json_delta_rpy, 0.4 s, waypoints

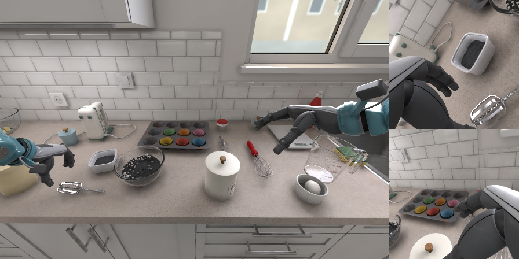R 477 -184 260, 0 77 -64, 100 0 0, 96, tips 15 -12 123, 21 106 124, 4 106 125. L 498 434 98, 0 19 -98, -100 1 0, 61, tips 15 -9 125, 21 -85 126, 4 -85 125. Base. Head 0 31. Camera 161 0 467, 85 0 -52, 0 -100 0

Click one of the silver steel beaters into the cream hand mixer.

{"right": {"position": {"x": 0.0, "y": -0.1, "z": -0.2}, "thumb": {"thumb_x": -0.1, "thumb_y": 0.1, "thumb_z": 0.0}, "index": {"index_x": 0.0, "index_y": -0.1, "index_z": 0.0}, "middle": {"middle_x": 0.0, "middle_y": -0.1, "middle_z": 0.0}}, "left": {"position": {"x": 4.0, "y": -0.3, "z": -66.6}, "rotation": {"roll": -0.5, "pitch": 0.0, "yaw": -2.0}, "thumb": {"thumb_x": 0.1, "thumb_y": 0.6, "thumb_z": 0.0}, "index": {"index_x": -0.1, "index_y": 0.3, "index_z": 0.3}, "middle": {"middle_x": 0.0, "middle_y": -0.3, "middle_z": 0.0}}}
